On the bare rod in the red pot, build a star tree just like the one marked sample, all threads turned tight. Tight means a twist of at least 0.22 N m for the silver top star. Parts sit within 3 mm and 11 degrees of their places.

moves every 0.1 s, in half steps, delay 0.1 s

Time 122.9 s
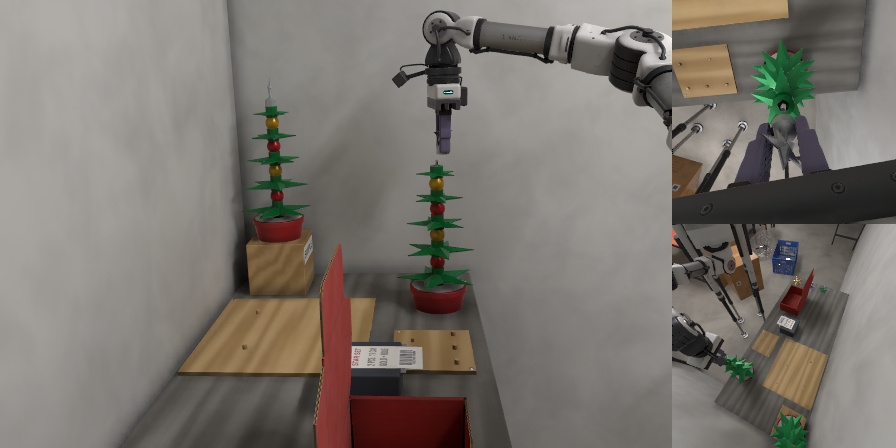C514 R553546588499600500498500600025e629506541

R490506502501482498500
R490506502500484500500
R490506502500484500500
R492506503500486500500
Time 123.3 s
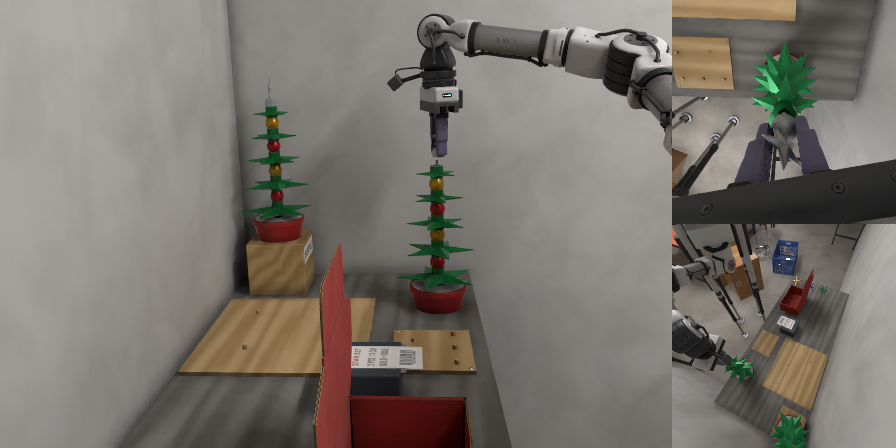C514 R551548588500600500485500599025e627507541

R496508500
R500508500
R502508501
R500508500
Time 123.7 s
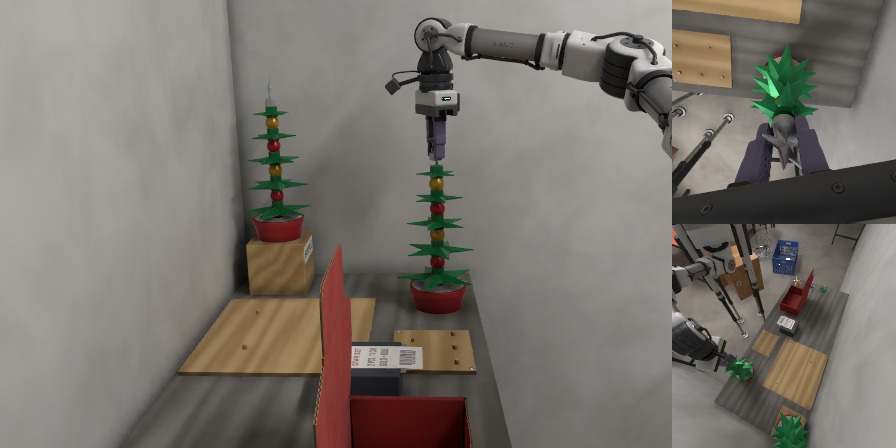C514 R550549589500600500479500598025e626508542

R500510500
R500510500
R500508500
R499506502
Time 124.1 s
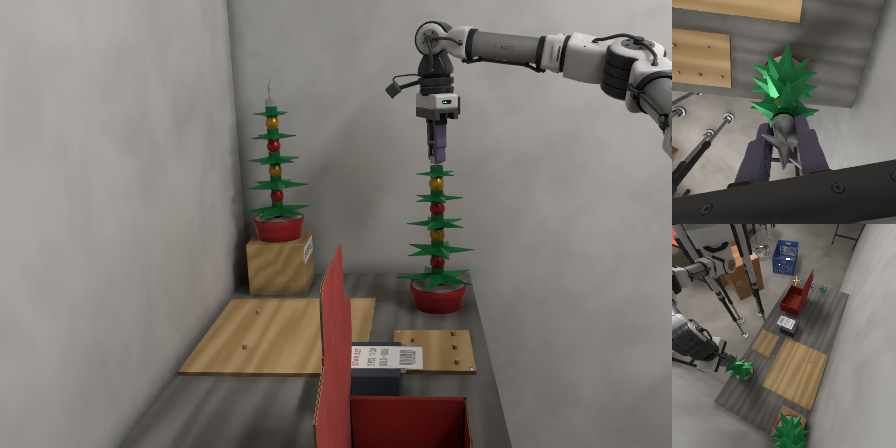C514 R550551589500600500479500598025e626509542

hold
hold
R500502500500522500500
R500502500500548500500
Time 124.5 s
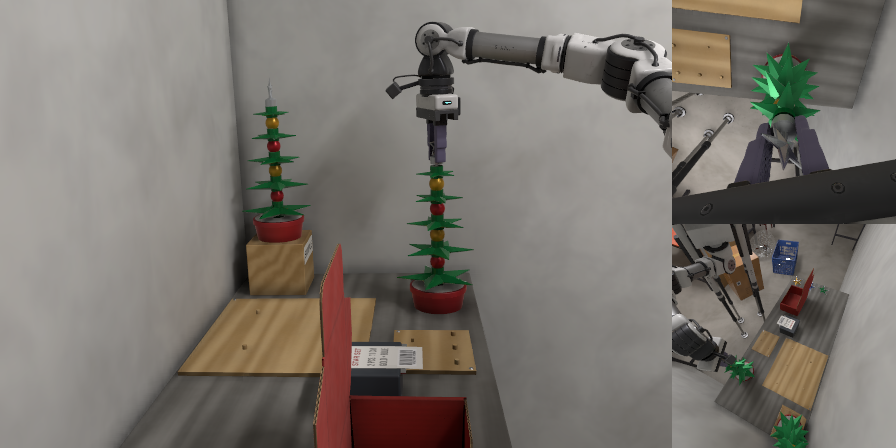C514 R550551588500600500480500598025e626509542

R500502500500576500500
R500502500500598500500
R500502500500608500500
R498502499501610498500
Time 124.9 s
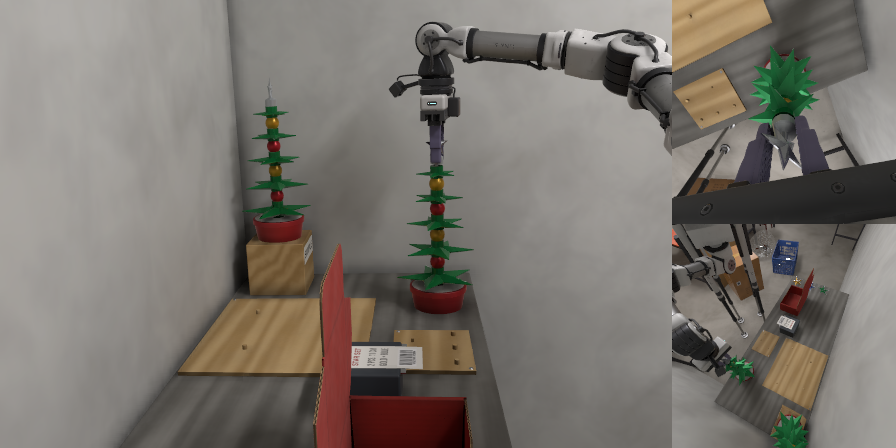C514 R550551588500600500539500592024e626507541

R498502499501610498500e496496498
R498502499500610500500e499504502
R498502499500610500500
R498502499500610500500e499494497
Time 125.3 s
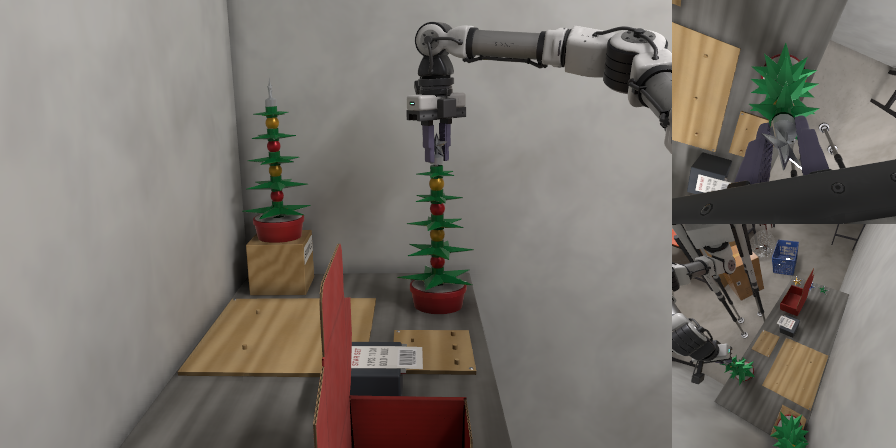C514 R550551588500600500589500545025e626505541

R498502499500610500500e501504503
R498502499501610498500
R498502499501610498500e496498500
R497502501500610500500e498508504
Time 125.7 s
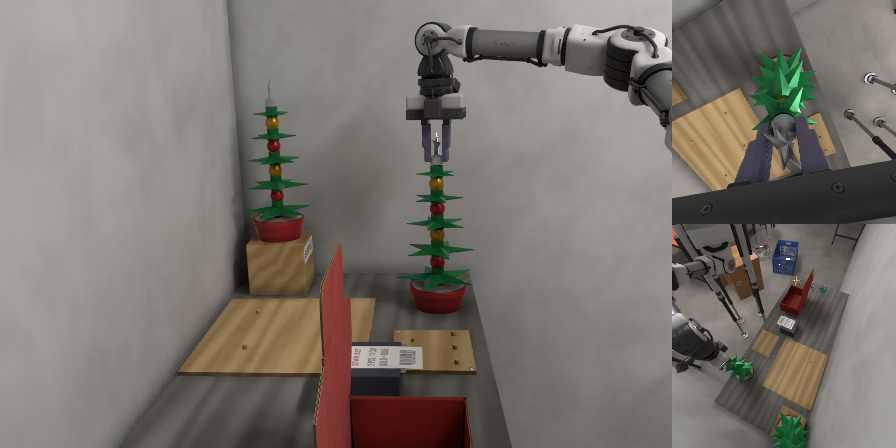C514 R550551588500600501591500458025e626504540

R497502501500610500500
R497502501500610500500
R497502501500610500500
R499502502500606500500
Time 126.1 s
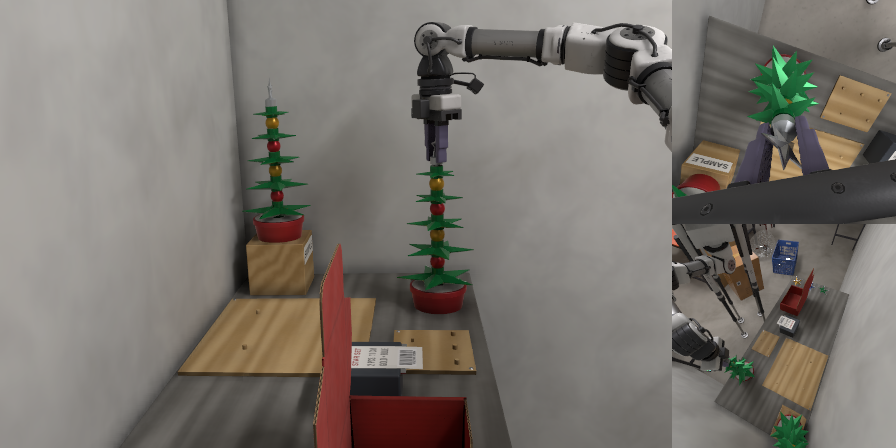C514 R550551588500600500532500405024e626504540

R499502502500584500500
R499502502500556500500
R497502501500528500500
hold
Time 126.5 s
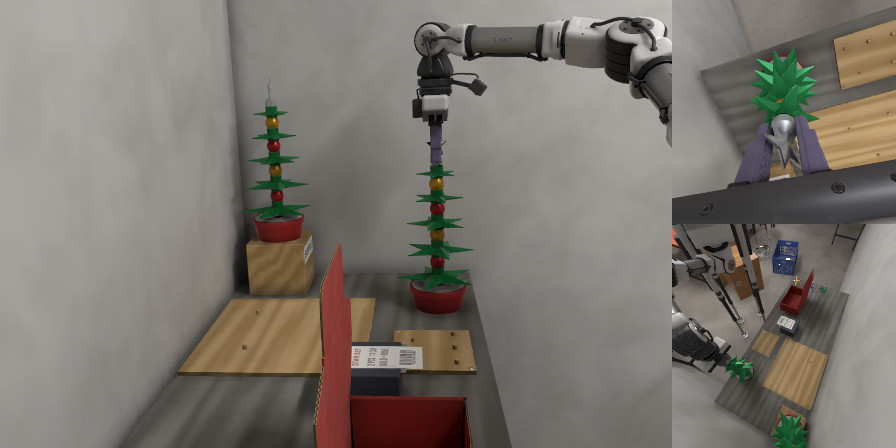C514 R550551589500600500479500402024e625501539

hold
R500500500500500500500
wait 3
R499500502500500500532
hold
hold
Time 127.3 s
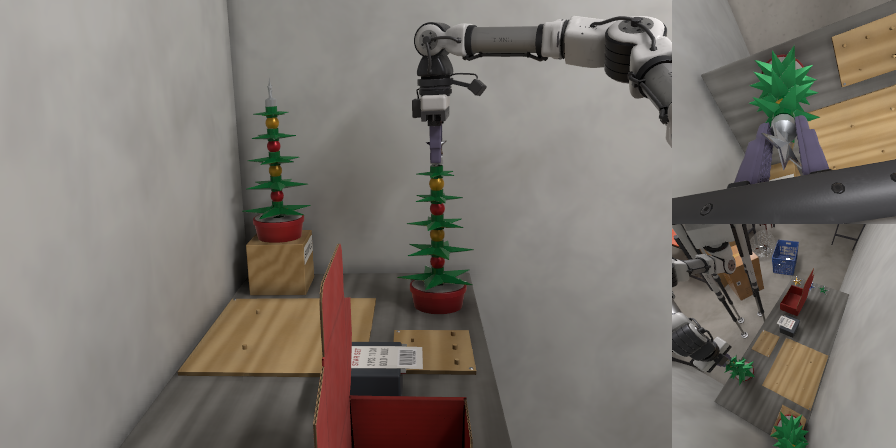C514 R550551589500600500477500403024e625500538

hold
hold
hold
R501500498500498500500
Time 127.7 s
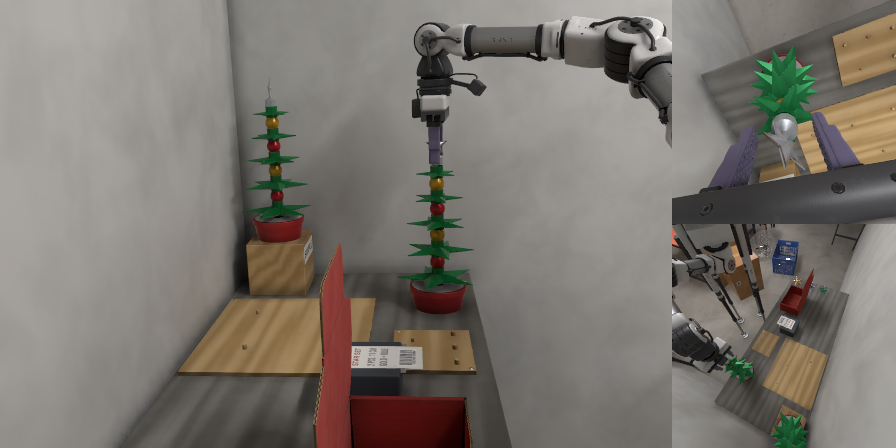C514 R549551589500600500477500403056e625500538

R501500498500480500500
R500500500500458500500
R502500501500428500500e504530515
R502500501500404500500
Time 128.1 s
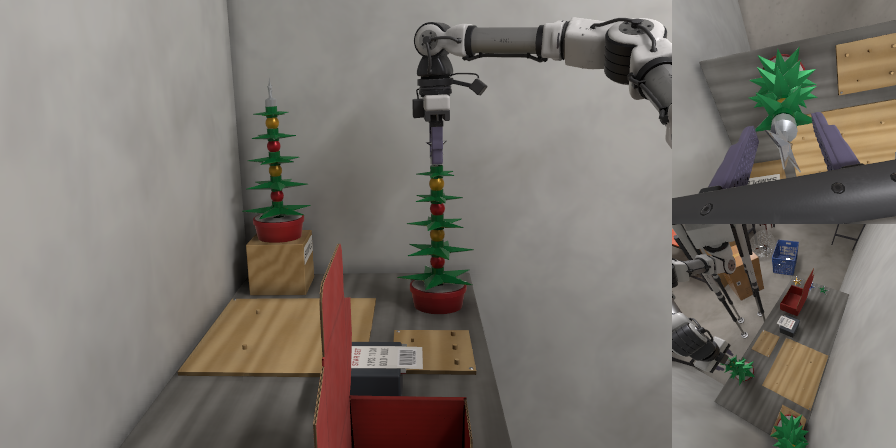C514 R550551589500600500498500400056e625501539

R502502501500392500500
R500500500500388500500
R500500500500388500500
R500500500500388500500
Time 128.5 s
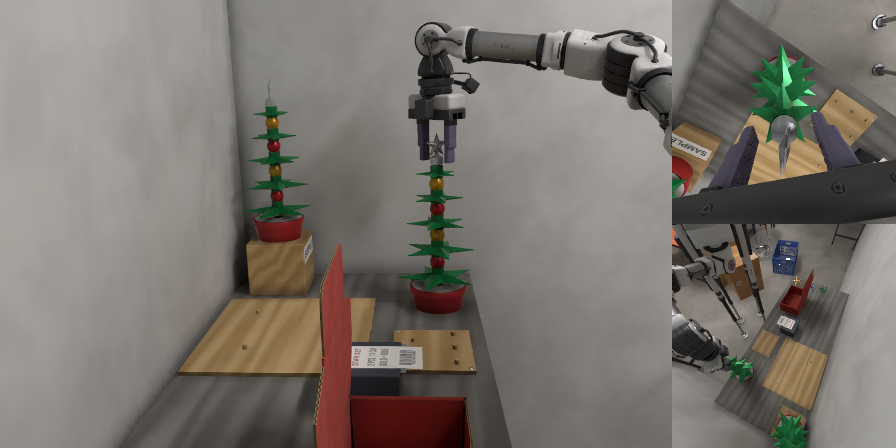C514 R550551589500600500570500428056e626507541

R500500500500388500500
R500500500498386499500
R498500499500386500500
R498500499499388502500
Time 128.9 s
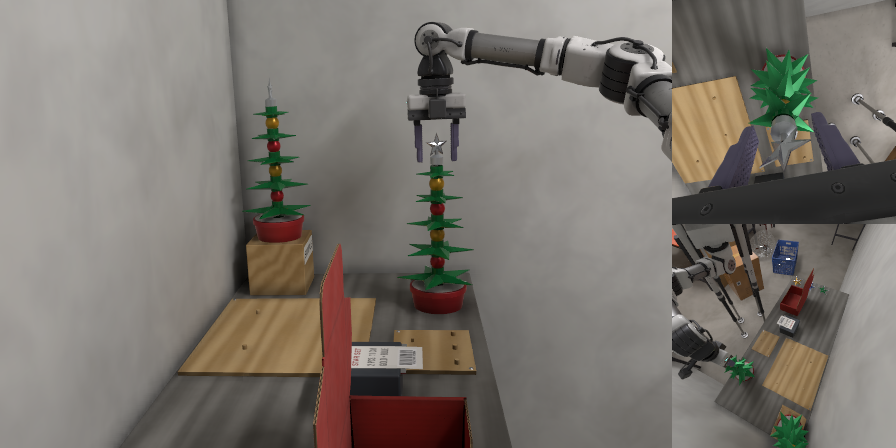C514 R550551589500600500600500503056e626510543

R500500500500388500500
R502500501500388500500
R500500500500388500500
R500500500500388500500
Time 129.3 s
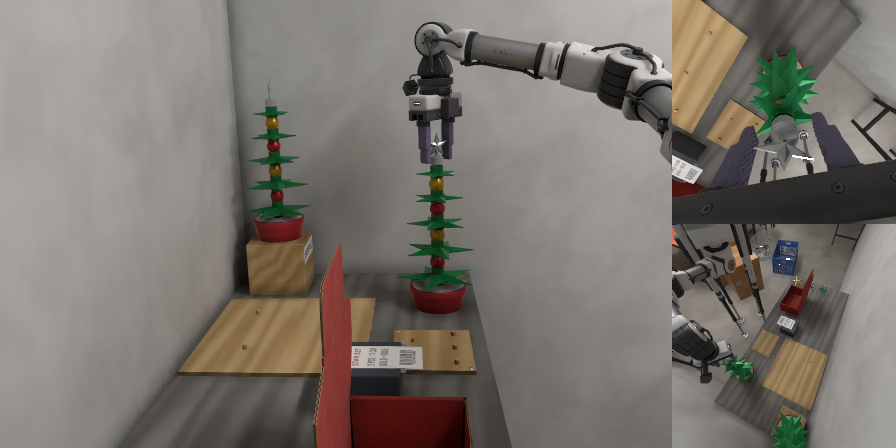C514 R550551589500600500566500575056e626513544

R500500500500388500500
R500500500499390502500
R500500500498410499500
R500502500498436499460
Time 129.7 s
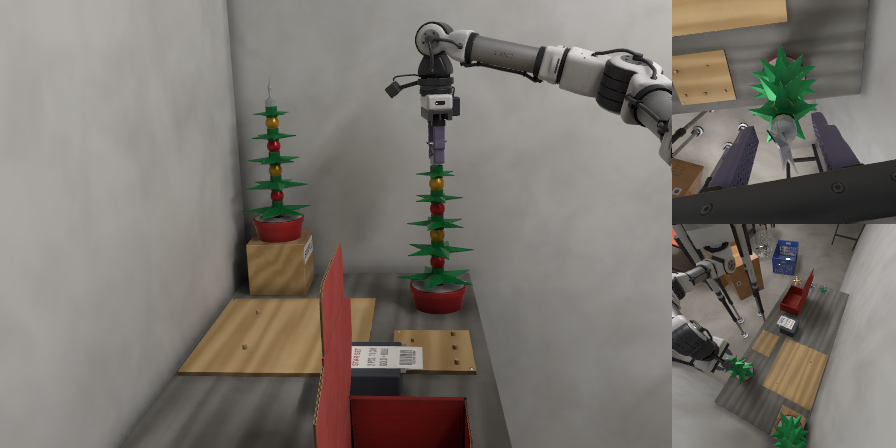C514 R550551589500600500501500600056e626515544

R500500500500466500460
R500500500500488500460
R500500500500498500460
hold
